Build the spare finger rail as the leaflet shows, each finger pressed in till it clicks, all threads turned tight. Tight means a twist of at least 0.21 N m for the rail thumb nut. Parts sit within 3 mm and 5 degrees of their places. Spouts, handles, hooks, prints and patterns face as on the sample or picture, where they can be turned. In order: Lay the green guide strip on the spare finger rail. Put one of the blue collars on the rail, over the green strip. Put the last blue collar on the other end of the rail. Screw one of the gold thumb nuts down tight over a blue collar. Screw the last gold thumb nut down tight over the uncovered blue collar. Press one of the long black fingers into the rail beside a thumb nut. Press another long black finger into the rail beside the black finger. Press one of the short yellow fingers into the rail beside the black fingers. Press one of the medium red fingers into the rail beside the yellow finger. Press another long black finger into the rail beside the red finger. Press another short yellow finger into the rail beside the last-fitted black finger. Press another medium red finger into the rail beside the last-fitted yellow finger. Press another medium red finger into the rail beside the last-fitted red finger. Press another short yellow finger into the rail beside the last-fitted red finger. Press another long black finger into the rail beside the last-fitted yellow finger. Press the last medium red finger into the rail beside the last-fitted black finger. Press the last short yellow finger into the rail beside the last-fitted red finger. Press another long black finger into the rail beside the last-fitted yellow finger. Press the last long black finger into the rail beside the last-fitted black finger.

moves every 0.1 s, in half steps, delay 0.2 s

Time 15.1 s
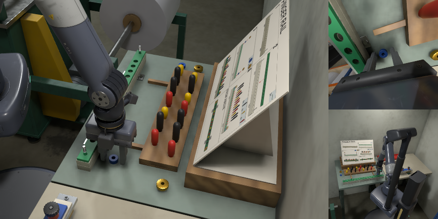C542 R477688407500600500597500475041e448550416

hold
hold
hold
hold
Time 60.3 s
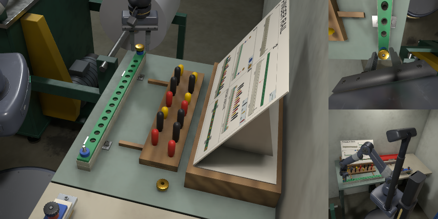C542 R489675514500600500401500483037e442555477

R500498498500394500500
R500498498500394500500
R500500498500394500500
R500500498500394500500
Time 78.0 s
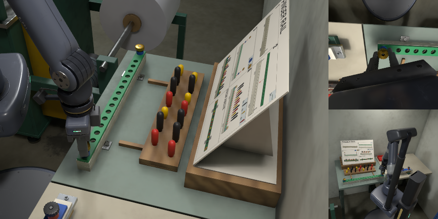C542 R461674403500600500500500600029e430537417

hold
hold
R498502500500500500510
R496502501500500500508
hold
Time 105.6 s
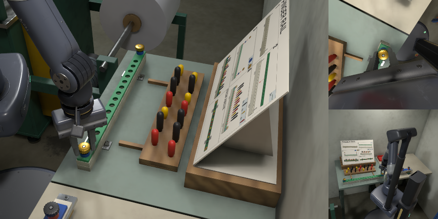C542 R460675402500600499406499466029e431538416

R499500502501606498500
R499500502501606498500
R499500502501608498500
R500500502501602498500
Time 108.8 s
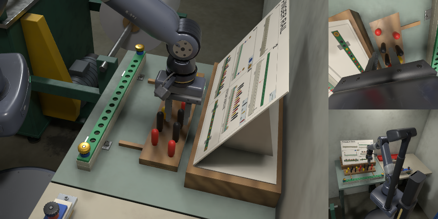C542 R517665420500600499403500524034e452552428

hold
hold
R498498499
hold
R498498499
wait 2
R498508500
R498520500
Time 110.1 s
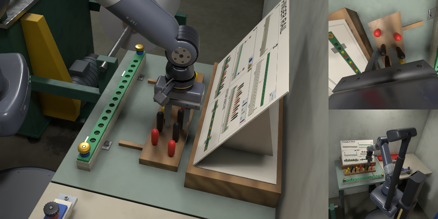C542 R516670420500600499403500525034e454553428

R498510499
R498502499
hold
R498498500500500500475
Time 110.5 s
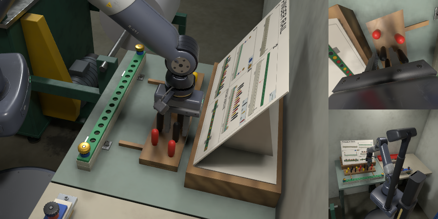C542 R516675420500600499403500525034e457556428

hold
hold
hold
hold
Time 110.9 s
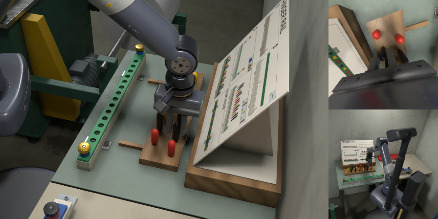C542 R516675420500600499403500525019e457556428

hold
R498496499
R498484499
R498468500
R494442499
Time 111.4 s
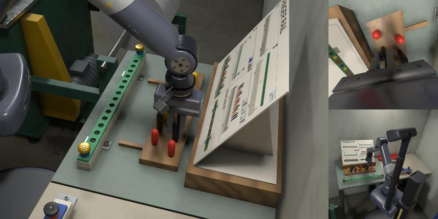C542 R516675420500600499403500525018e456556428

R487420497
R464422494
R437436492
R417468489
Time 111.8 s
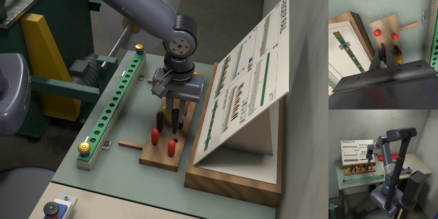C542 R514661420500600499403501524018e450550428

R409494487
R407512487
R402518486
R404520486
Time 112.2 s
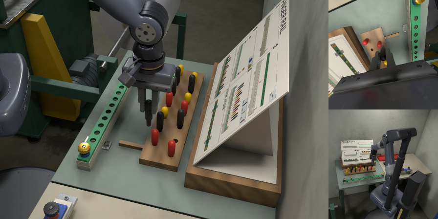C542 R496656418500600500403501524018e437539428

R407520487
R409518487
R413518488
R436518490
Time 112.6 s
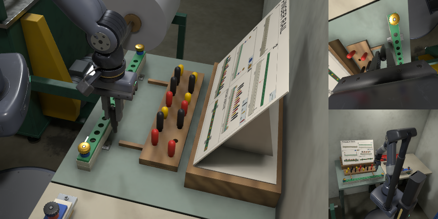C542 R475660416500600500403501525018e427534427

R466516496
R487508499
R496502499
hold
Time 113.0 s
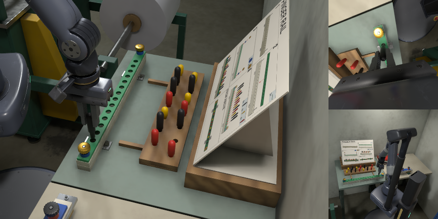C542 R463664414500600500403500525018e422532426

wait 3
R500500500
hold
hold
R502510500
R501520498
R500526498
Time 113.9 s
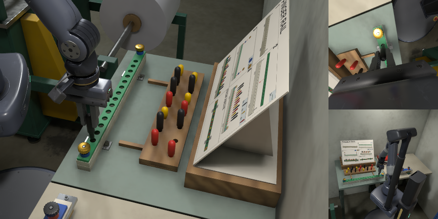C542 R463664414500600499403500525018e422532426

R498528499
R500528500
R500530500
R500532500
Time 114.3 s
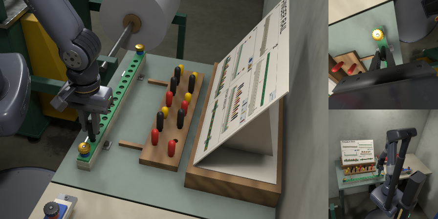C542 R463670414500600500403500525018e427535425

R500532500
R500530500
R500528500
R500522500
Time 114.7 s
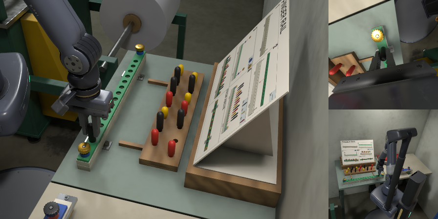C542 R463672414500600499403500525018e431536424

R500514500
R500508500
R500500500
hold
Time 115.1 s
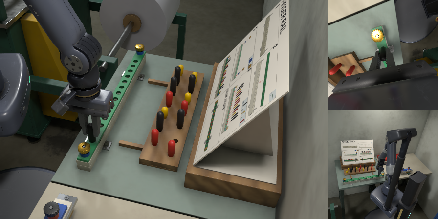C542 R463672414500600499403500525018e430536424

hold
R500498500
hold
hold
R500498500502500500515
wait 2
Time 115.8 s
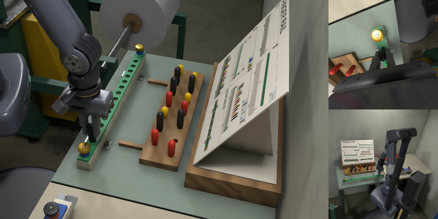C542 R463672414500600500403500525018e430536424

hold
R500492498
R500480498
R505460503
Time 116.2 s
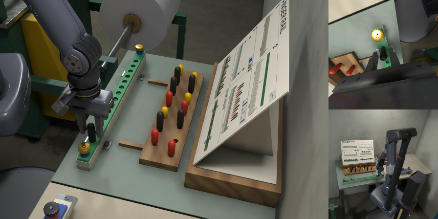C542 R463672414500600500403500525033e430536424

R518438508
R539438516
R564460526
R580486533
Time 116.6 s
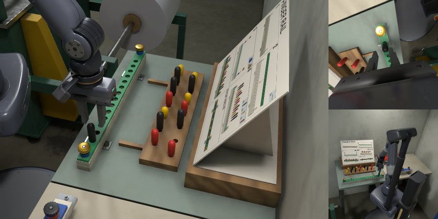C542 R466661415500600500403500525033e423532426

R586504533
R586514533
R586516535
R584516534500500498500
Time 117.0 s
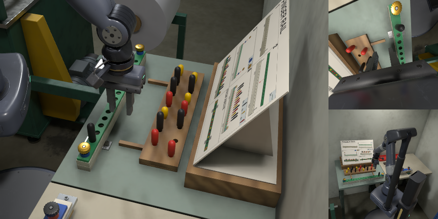C542 R484659422500600500403500525033e429535429

R582514532
R561514523
R536518514
R514514505
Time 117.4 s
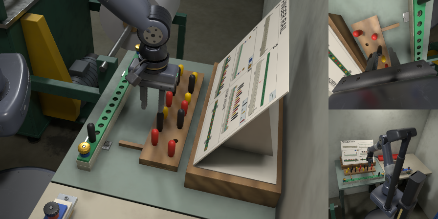C542 R503663429500600500403500525033e442543432

R502506501
hold
hold
hold
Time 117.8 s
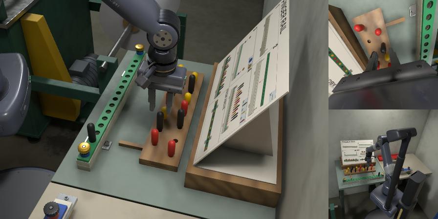C542 R506665430500600500403500525033e446546433

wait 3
R500508498
R500518498
R498530500
R498540500
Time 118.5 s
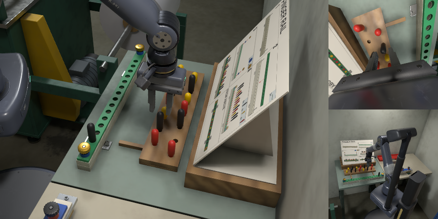C542 R506667430500600500403500525033e447546433

R500536500
R500524500
R498510500
hold
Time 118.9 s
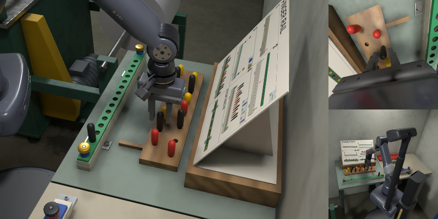C542 R506674430500600500403500525033e451550433

hold
R498498499500500500476
hold
hold
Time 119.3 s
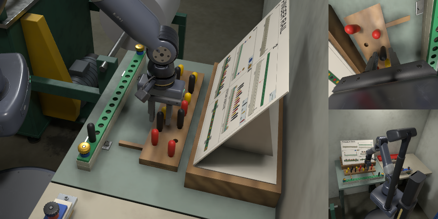C542 R506675430500600500403500525032e452551433

hold
R500498500
R500486500
R498470500
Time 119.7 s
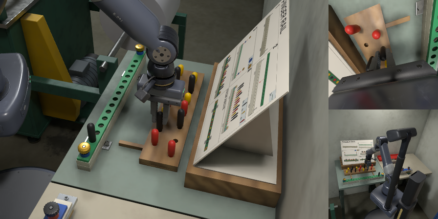C542 R506675430500600500403500525018e452551432

R498444499
R493426497
R465438492
R435468484
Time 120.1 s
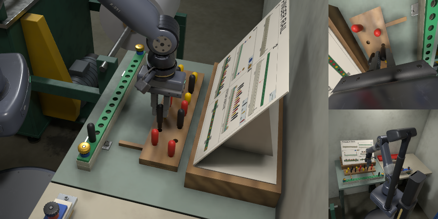C542 R506666430500600500403500525018e448548433

R417490478
R411504478
R405508479
R407508479
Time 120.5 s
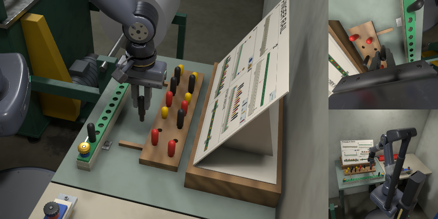C542 R491660427501600500403501525018e436539432

R413508477
R419508480
R441510485
R467510491
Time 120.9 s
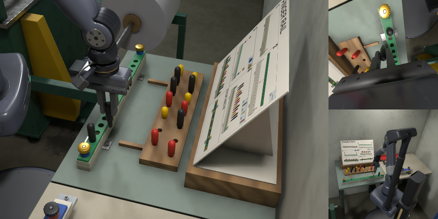C542 R471662422501600500403501525018e426533430

R487506497
R496502499
hold
hold
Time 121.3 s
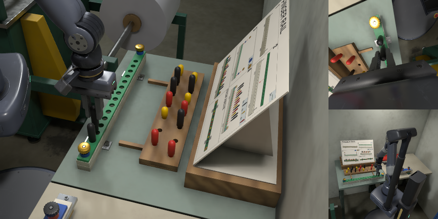C542 R465664421500600500403500525018e423532429

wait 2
R500500500
hold
R500500500
hold
R500500500
hold
R500504498
R500514498
R500522498
R500526498
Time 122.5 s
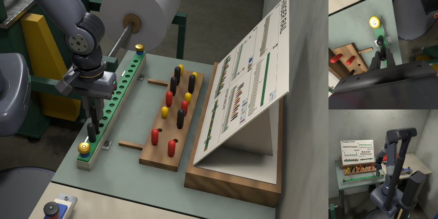C542 R465664421500600500403500525018e424532429

R500528498
R500530500
R500532500
R500532500
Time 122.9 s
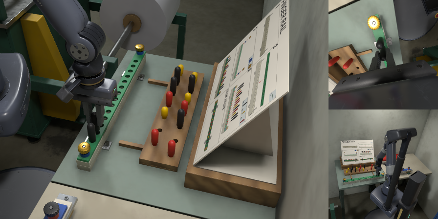C542 R465670421500600500403500525018e429535428

R500528500
hold
R500524500
R500518500
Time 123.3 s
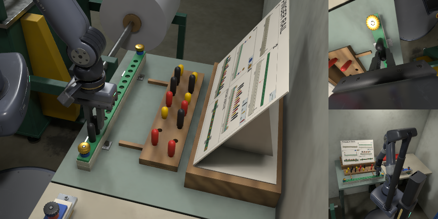C542 R465672421500600500403500525018e432536427

R500510500
R500502500
R500498500
hold
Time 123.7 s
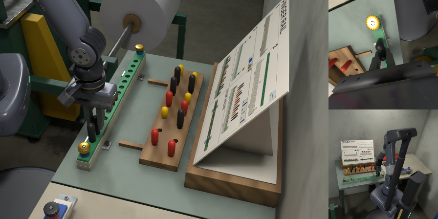C542 R465672421500600500403500525018e431536428

hold
R500498500500500500515
hold
hold
hold
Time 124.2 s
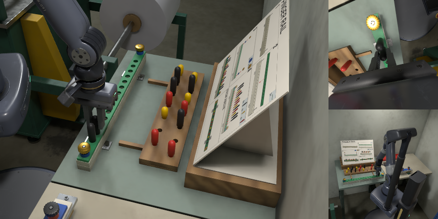C542 R465672421500600500403500525020e431536428

R498492499
R498476499
R505458503
R519442510
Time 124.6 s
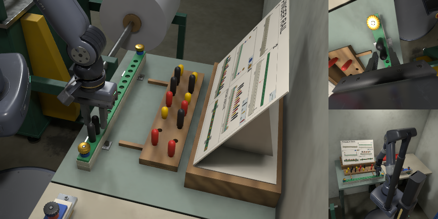C542 R465670421500600500403500525033e430536428

R542454521
R565488534
R582516542
R589524545
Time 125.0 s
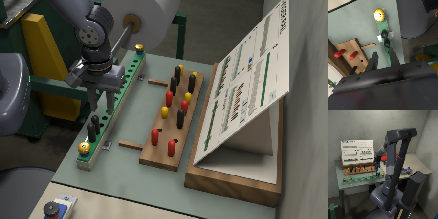C542 R472661424500600500403500525033e423532431

R586522543
R589522545501500498500
R584520544
R584520544
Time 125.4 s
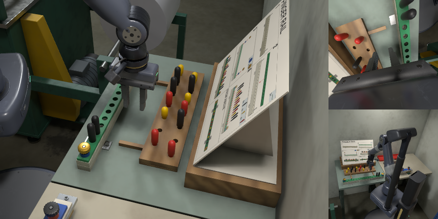C542 R491666433499600499403499525033e438539434

R568520535
R540522521
R516516508
R504506501
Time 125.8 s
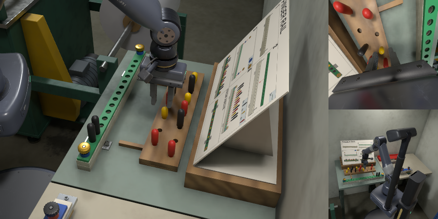C542 R508671442500600500403500525033e450549439

hold
hold
hold
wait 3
R498512499
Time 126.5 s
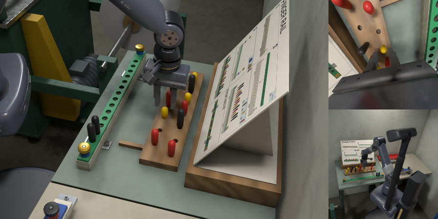C542 R509672442500600500403500525033e452551439

R496526499
R496534501
R498530500
R500518500
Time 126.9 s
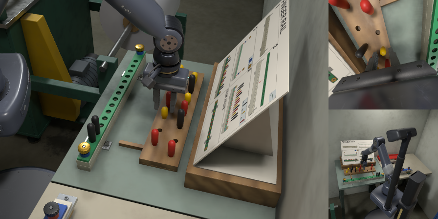C542 R509676442500600500403500525033e453552439

R500504498
hold
R498498499500500500476
hold
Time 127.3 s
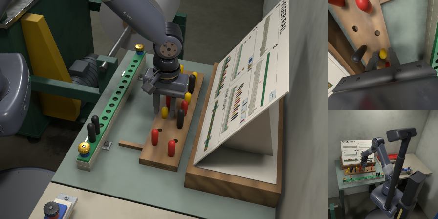C542 R509680442500600500403500525033e456555439

hold
hold
R498496500
R498486500
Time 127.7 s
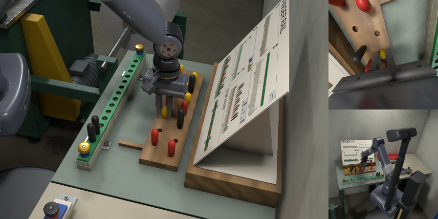C542 R509680442500600500403500525018e456555439

R498470499
R491446496
R477430491
R451442483
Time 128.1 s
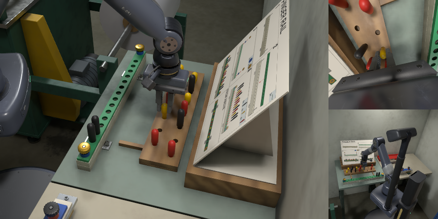C542 R509675442500600500403500525018e454553439

R428466474
R415486469
R412502467
R412508467
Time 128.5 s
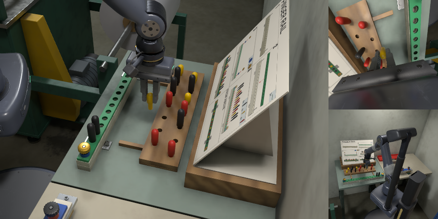C542 R497664438501600500403501525018e442543437

R414508467
R415508469
R421508471
R446508480
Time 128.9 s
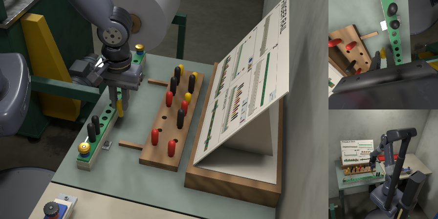C542 R477666431500600500403500525018e433536434

R468510487
R486506495
hold
hold
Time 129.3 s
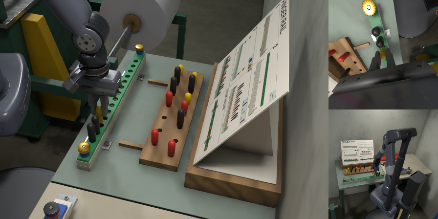C542 R466668428500600500403500525018e428534432

R500500500
hold
hold
hold
R502500500
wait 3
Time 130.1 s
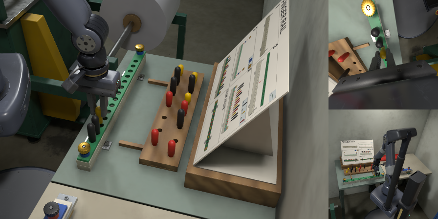C542 R467668428500600500403500525018e428534432

R498510499
R497520497
R500526498
R500526500
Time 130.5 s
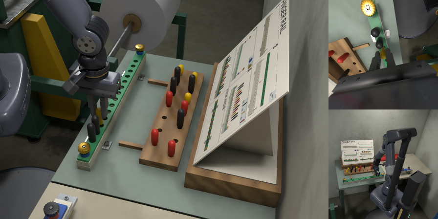C542 R466670428500600500403500525018e429535432

R500528500
R500530500
R500530500
R500530500
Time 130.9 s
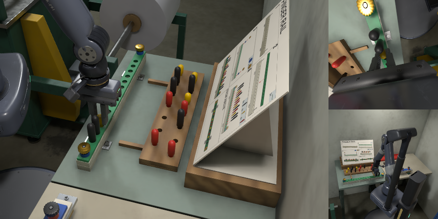C542 R466675428500600500403500525018e435538431

R500526500
R500524500
R500518500
R500510500
R498504500
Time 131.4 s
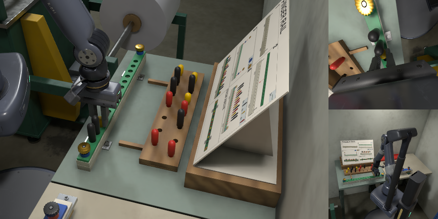C542 R467677428500600500403500525018e437539431

R498496500
hold
hold
R500496500500500500515
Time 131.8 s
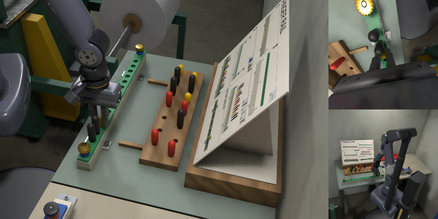C542 R467677428500600500403500525018e436539431

hold
hold
R498498500
R498496500
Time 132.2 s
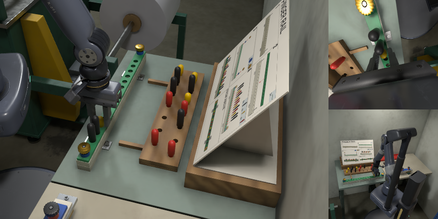C542 R467676428500600500403500525032e436539431

R498484499
R501466498
R509440496
R522424491
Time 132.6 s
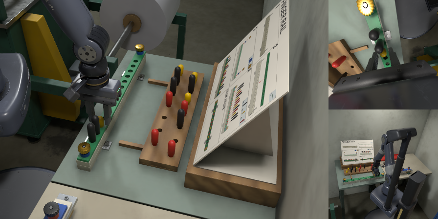C542 R466674428500600500403500525033e434537431

R552448477
R582482466
R596506461
R596512461
